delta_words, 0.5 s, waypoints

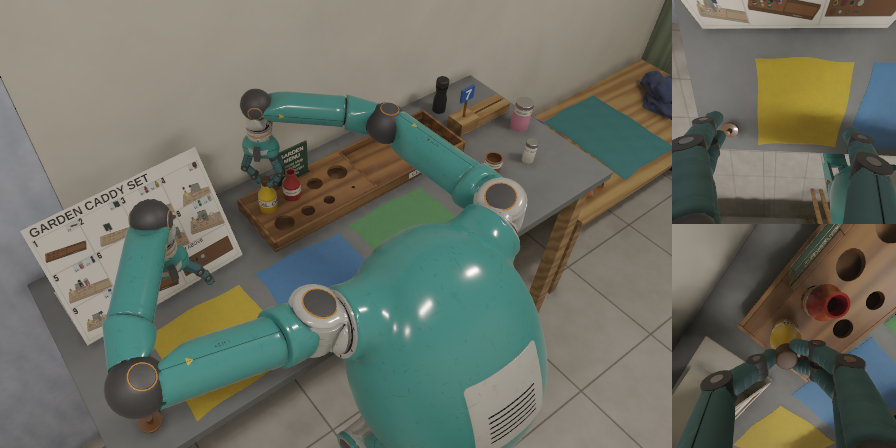R -186 1116 1159, -1 100 0, 99 1 -14, 12, tips 0 -14 144, 12 14 145, -12 15 144. L -328 1049 749, 0 100 1, 81 0 59, 126, tips 0 75 145, 12 -74 147, -12 -74 147. Base. Camera 2074, 0 74 67, 100 0 0

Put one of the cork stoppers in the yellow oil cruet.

R down 8 tipaway 0 close 12t500528484i500478490m500479492 L left 1 away 1 B500500500
